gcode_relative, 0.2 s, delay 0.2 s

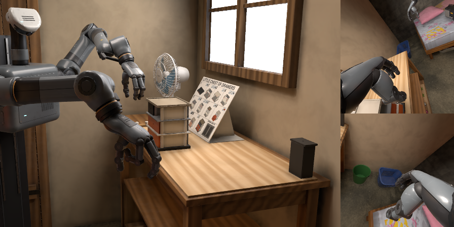R 777 -389 946, 0 0 -100, 100 0 0, 70, tips 17 3 124, 28 90 125, 6 90 124, -13 40 67. L 461 168 1018, 0 0 -100, -91 42 0, 50, tips 17 -13 123, 27 -80 124, 6 -80 124, -13 -40 67. Base. Camera 1176 -1131 1262, -38 90 -21, 92 39 1

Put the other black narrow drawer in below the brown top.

T1 G91 G1 X0.0 Y0.0 Z0.0 A0.0 B0.0 C0.0 S70.7
T2 G91 G1 X0.0 Y0.0 Z0.0 A0.0 B0.0 C0.0 S50.5
M100 (base) 17.1 0.0 0.2
